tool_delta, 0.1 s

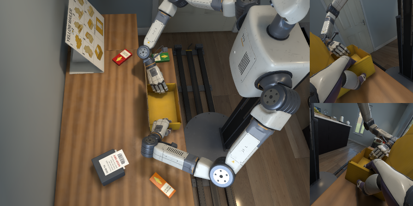R 113 1222 751, 42 89 -20, 19 -29 -94, 3, tips 16 40 121, 22 60 125, 4 57 123, -12 57 120, -27 59 110. L 132 1232 515, 38 89 24, -14 31 -94, 0, tips 23 -49 119, 20 -67 125, 3 -62 124, -12 -58 121, -28 -62 109. Camera 1256, 4 88 47, 100 -5 0

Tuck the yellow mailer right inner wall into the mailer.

R500503501499501499497t501525488i498480491m500495498r500497500l500500500 L498505508501501498499t498480488i500522492m501507498r500502499l500501500
